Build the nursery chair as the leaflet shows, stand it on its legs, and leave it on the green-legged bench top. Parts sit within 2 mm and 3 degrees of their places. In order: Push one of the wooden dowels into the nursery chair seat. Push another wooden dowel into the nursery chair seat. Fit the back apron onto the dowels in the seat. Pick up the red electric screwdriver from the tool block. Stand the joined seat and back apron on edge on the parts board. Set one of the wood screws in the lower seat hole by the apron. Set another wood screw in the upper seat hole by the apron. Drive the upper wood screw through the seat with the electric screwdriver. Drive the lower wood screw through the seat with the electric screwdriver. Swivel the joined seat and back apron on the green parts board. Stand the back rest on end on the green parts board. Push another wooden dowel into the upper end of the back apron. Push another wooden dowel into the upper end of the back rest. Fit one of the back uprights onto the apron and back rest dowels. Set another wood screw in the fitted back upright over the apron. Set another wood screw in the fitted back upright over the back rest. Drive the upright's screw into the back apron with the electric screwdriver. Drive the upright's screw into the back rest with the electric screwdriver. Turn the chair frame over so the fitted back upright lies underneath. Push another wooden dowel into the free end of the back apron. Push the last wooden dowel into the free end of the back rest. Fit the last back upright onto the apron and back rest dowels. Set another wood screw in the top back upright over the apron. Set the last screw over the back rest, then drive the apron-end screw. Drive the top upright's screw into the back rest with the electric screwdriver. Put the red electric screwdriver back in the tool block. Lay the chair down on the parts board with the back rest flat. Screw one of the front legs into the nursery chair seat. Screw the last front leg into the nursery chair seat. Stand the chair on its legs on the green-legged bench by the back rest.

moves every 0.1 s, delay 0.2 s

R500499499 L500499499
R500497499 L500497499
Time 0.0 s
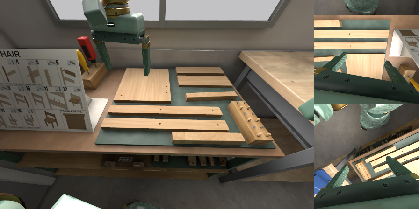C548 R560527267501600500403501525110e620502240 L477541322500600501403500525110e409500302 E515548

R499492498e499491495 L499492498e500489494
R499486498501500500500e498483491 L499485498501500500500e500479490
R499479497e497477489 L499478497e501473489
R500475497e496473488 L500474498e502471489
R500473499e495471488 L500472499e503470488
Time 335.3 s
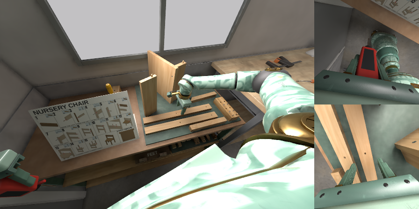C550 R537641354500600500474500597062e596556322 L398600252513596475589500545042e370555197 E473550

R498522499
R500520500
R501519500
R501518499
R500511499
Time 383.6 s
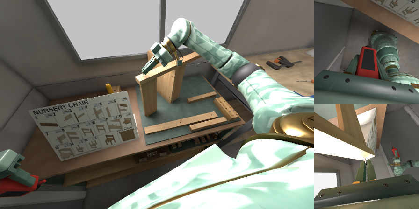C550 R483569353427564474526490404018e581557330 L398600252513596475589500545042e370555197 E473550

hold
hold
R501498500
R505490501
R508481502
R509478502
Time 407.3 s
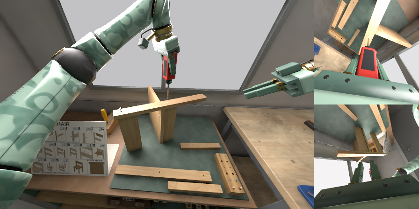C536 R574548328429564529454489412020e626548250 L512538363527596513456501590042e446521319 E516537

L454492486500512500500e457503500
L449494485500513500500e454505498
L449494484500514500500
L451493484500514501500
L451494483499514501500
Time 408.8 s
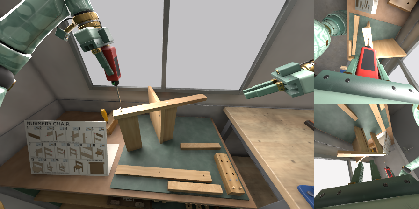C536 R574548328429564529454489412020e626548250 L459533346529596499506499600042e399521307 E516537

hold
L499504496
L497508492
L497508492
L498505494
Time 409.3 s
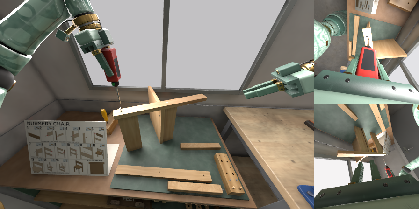C536 R574548328429564529454490412020e626548250 L459534345529596499506499600042e399522307 E516537

L501504497
L502504499
L502503499
L501503499
hold
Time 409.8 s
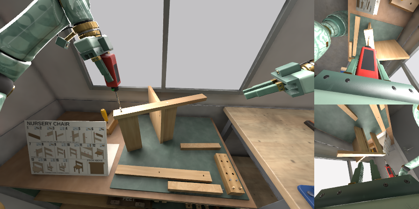C536 R574548328429564529454490412020e626548250 L459538343529596499506499600042e397525306 E516537

L500501499500500500500
hold
hold
hold
L500501500
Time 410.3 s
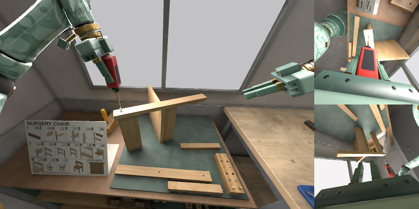C536 R574548328429564530454490412020e626548250 L459539343528596500506499600042e397526306 E516537

L500503500
L500505499
L500507500
L499509500
L499511501
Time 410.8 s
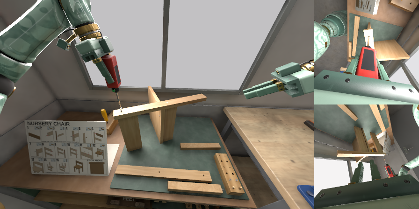C536 R574548329429564530454490412020e626548251 L459539343529596500506498600042e396526307 E516537

L499513501
hold
L500513501
hold
hold
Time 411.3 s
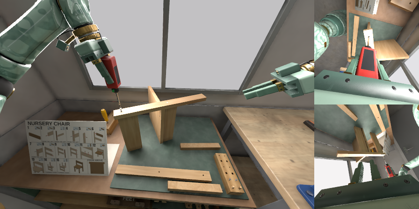C536 R574548329429564530454490412020e626549251 L459539343529596501505497600042e395527307 E516537

hold
L500513501
hold
L500513501
hold
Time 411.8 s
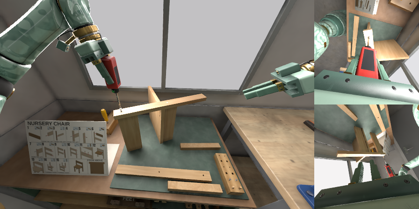C536 R574548329429564530454490412020e626549251 L459540343529596501505497600042e395527306 E516537

hold
hold
L501512501
hold
hold
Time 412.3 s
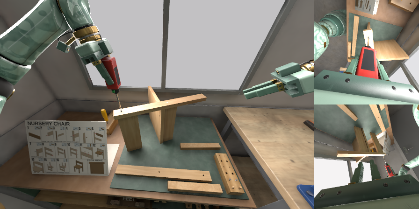C536 R574548329429564530454490412020e626548251 L459540343529596501505497600042e395527306 E516537

L500512501
hold
hold
hold
hold
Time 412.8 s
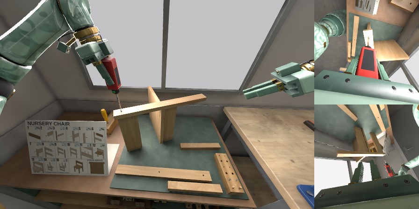C536 R574548329429564530454490412020e626548251 L459541343529596501505497600042e395528306 E516537

hold
hold
L500510501
hold
L501510500
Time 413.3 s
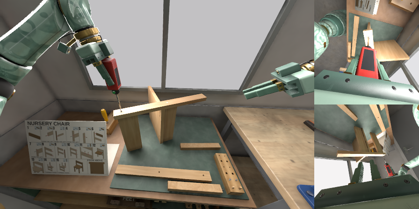C536 R574548329429564530454490412020e626548251 L459541343529596501505498600042e395528306 E516537

L501510500
hold
L500510501
hold
hold
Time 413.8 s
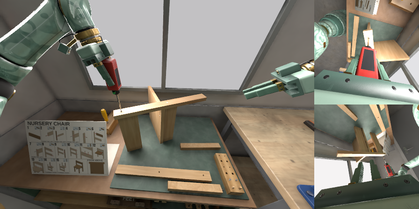C536 R574548329429564530454490412020e626548251 L459541343529596501505498600042e395528306 E516537

hold
hold
L500510500
hold
hold
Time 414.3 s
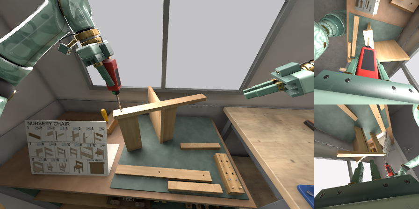C536 R574548329429564530454490412020e626548251 L459542343529596501505498600042e395528306 E516537

hold
hold
hold
hold
L500510500
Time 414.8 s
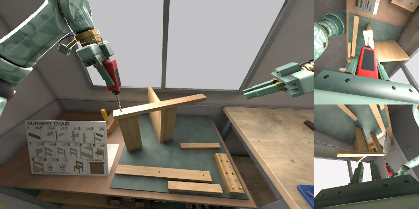C536 R574548329429564530454490412020e626548251 L459542343529596501505498600042e395529306 E516537

hold
hold
hold
hold
L501510501
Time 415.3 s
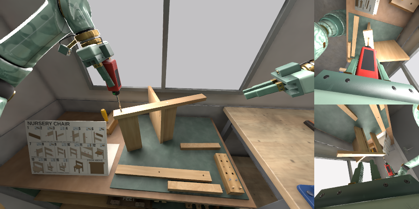C536 R574548329429564530454490412020e626548251 L459542343529596501505497600042e395529306 E516537

hold
hold
L500510500
hold
hold
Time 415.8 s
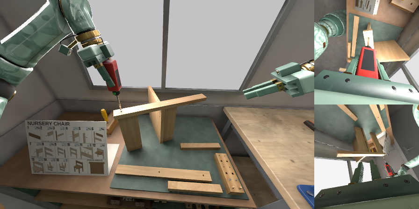C536 R574548329429564530454490412020e626548251 L459542343529596501504498600042e395529306 E516537

hold
hold
L500510501
hold
hold
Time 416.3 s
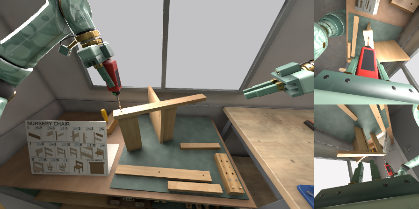C536 R574548329429564530454490412020e626548251 L459543343529596501504498600042e395529306 E516537

hold
L500510500
hold
L500510500
hold
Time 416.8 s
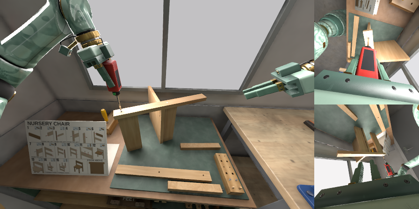C536 R574548329429564530454490412020e626548251 L459543343529596501504498600042e395529306 E516537

hold
L500510501
hold
L501511500
hold
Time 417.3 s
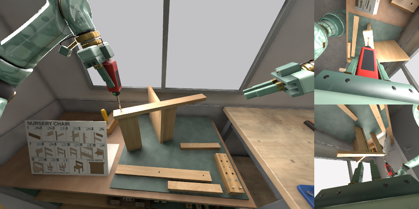C536 R574548329429564530454490412020e626548251 L459543343529596501504498600042e395529306 E516537

hold
L500511501
hold
hold
hold
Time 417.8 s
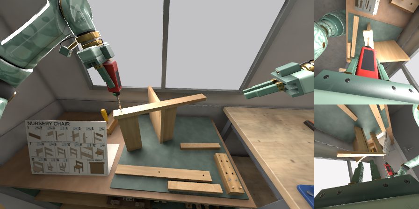C536 R574548329429564530454490412020e626548251 L459543343529596501504497600042e395529306 E516537

hold
hold
L500511500
hold
hold
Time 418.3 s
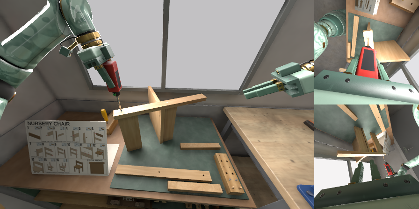C536 R574548329429564530454490412020e626548251 L459543343529596501504498600042e395529306 E516537

hold
hold
L501512501
L500513501
L500514501
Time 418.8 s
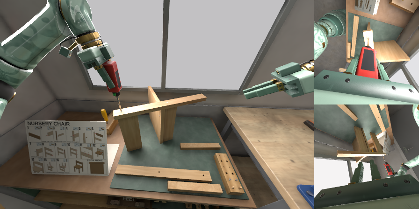C536 R574548329429564530454490412020e626548251 L459543343529596501504497600042e394530306 E516537

hold
L501514501
L501514501
hold
L500514501
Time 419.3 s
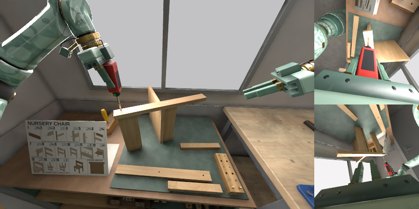C536 R574548329429564530454490412020e626548251 L459544344529596501504497600042e394530306 E516537

L500514501
hold
hold
L501514501
hold
